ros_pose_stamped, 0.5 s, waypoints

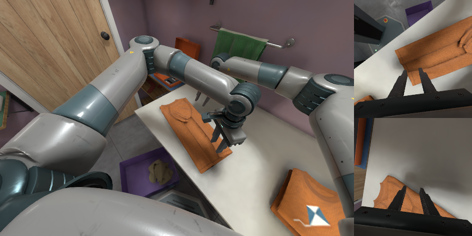R 694 51 72, 6 20 -98, -38 -90 -21, 46. L 405 -67 102, 0 0 -100, 85 52 0, 40. Base. Head 18 50. Camera 131 22 569, 61 20 -77, 31 -95 0
right_pose: {position: {x: 0.6936, y: 0.0514, z: 0.0716}, orientation: {x: -0.975, y: 0.194, z: -0.011, w: 0.104}}
right_gripper: {position: 0.0456}
left_pose: {position: {x: 0.4053, y: -0.0670, z: 0.1024}, orientation: {x: -0.488, y: -0.873, z: -0.001, w: 0.003}}
left_gripper: {position: 0.0397}
base: {forward: 0.0000, left: 0.0000, turn_left: 0.000}
head: {pan: 0.312, tilt: 0.874}

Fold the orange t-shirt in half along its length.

right_pose: {position: {x: 0.6930, y: 0.0528, z: 0.0717}, orientation: {x: -0.975, y: 0.194, z: -0.011, w: 0.105}}
left_pose: {position: {x: 0.4051, y: -0.0664, z: 0.1026}, orientation: {x: -0.487, y: -0.873, z: 0.000, w: -0.002}}
base: {forward: 0.0051, left: -0.0021, turn_left: -0.051}
